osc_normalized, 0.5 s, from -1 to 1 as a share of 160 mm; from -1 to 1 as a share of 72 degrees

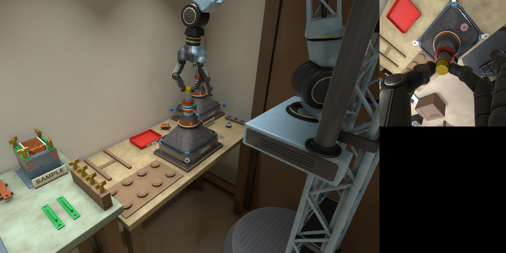R 499 178 309, 7 8 -99, -67 -73 -10, 18, tips 0 -23 175, 30 93 177, 0 19 176, -30 91 178. Camera -208 834 646, 64 -60 -48, -69 -73 -1

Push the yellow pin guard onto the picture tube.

[-0.003, 0.001, 0.017, 0.000, 0.000, 0.000, 0.99, 0.000, 0.081, -0.048, 0.000, 0.012, -0.009, 0.000, -0.098, -0.067, 0.000, 0.013, -0.008]
